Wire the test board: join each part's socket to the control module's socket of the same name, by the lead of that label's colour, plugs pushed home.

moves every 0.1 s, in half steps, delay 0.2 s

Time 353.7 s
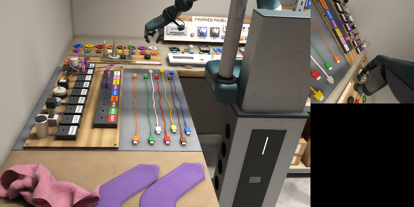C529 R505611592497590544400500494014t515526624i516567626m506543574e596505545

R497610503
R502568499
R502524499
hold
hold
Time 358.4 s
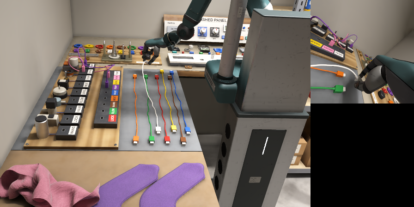C529 R499633586471595509417470547006t515531624i515560626m507545564e577513553

R491486486463526533500
R491486486462526531500
R491488488460524532500
R491488486460522532500
R491488486460522532500
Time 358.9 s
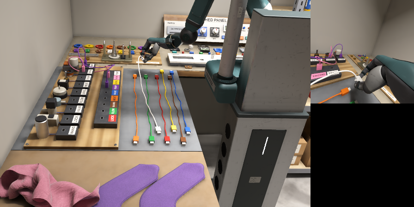C529 R496628582444582488442472576006t515532624i515560626m507545564e575514554

R491488486459520532500
R491490486459518532500
R491490488465514528500
R495494491473510520500
R496496495485506512500
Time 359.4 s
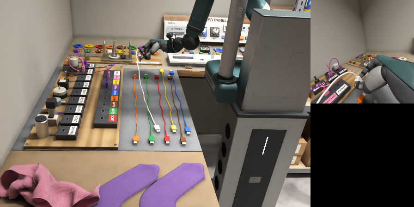C529 R492624577418552475466493594006t515532624i515560626m507545564e569517554

hold
hold
R502500499500500500500
hold
hold
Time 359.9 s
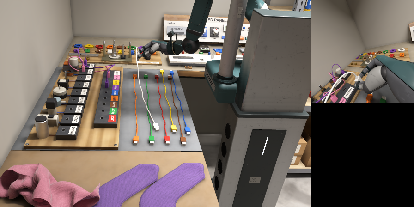C529 R491623576414543473470499595006t515532624i515560626m507545564e568518555

B499500500
B490500500
B476500500
B461500500
B450500501
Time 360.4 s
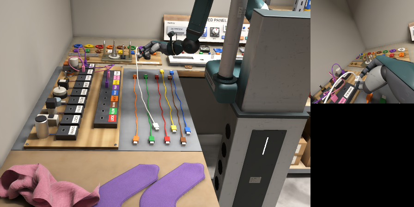C529 R491623575414543473470499595006t515532624i515560626m507545564e568518553

B444500501
B443500501
B447500500
B455500500
B469500500
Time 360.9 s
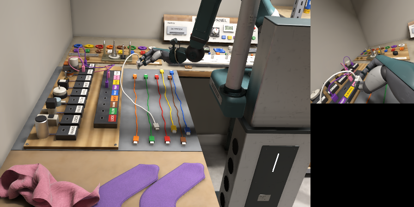C529 R493623546414543473469499595006t515532624i515560626m507545564e570518521

B485500500
hold
hold
hold
hold
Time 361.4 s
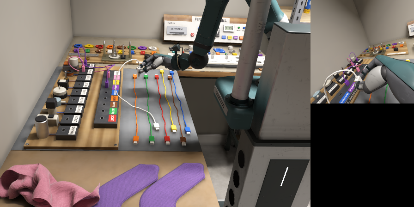C529 R494623534414543473470499595006t515532624i515560626m507545564e571518513

hold
hold
hold
hold
hold
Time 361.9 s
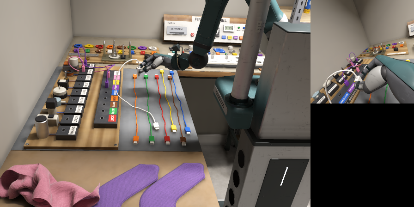C529 R494623535414543473469499595006t515532624i515560626m507545564e571518513

hold
hold
hold
hold
R498498518500504500500
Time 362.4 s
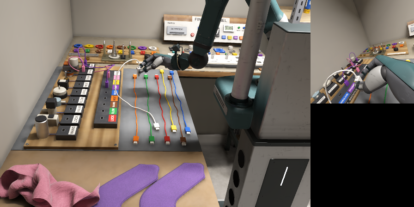C529 R494623535414543473469499595006t515532624i515560626m507545564e571518513

R493496539500508500500
R489494562499512503500
R485492580499516503500
R484490589499516503500
R486492590499516503500t502509497
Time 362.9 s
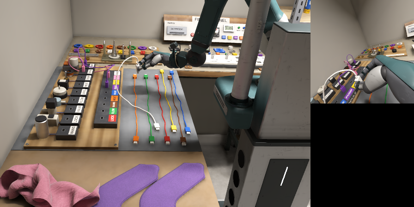C529 R492622542412543477474499597006t515532624i515560626m507545564e571519516

R487492592501516502500t502510497i501491498
R486492590500514500500t502511497i502490497m500500499
R490492576498512501500t501512497i502487496
R494494558499510503500t501513496i502486495
R498496535t501512496i502488496
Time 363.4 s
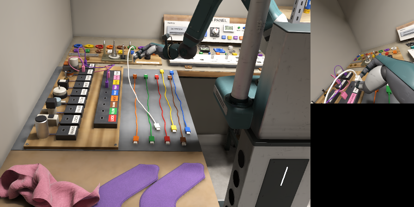C529 R487620566409541489488500599005t516533624i515561626m507545564e571521523

Rt500507498i501493498
hold
hold
Rt501507498m500500501
hold
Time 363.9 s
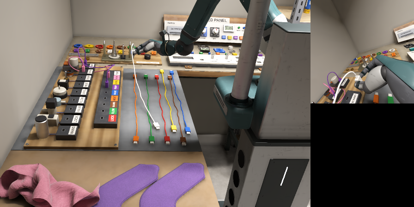C529 R486619574409540493492500600005t516532624i515561626m507545563e571523526

hold
R503500501
hold
hold
hold
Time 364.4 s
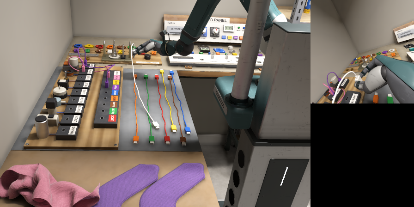C529 R487619574409540493492500600005t516532624i515561626m507545564e571523526

hold
B496500500
B485500500
B470500500
B456500500
B447500500
B444500500
